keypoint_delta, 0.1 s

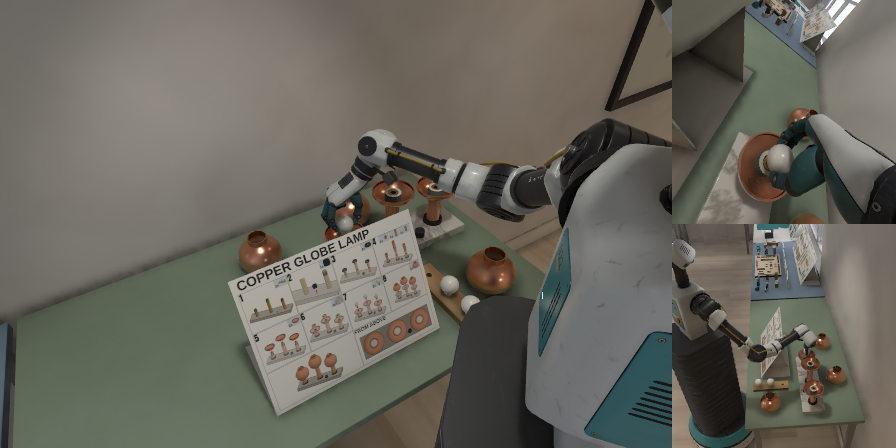R -11 706 857, 1 100 0, -95 1 -32, 37, tips 15 20 124, 24 71 126, 6 71 125, -10 41 59, -21 40 53. Base. Camera 857, -3 64 77, 100 5 0

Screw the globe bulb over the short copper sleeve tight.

R501500500487501478511500520t503521495i499488497m500489496r500501498l500500499 B500500500
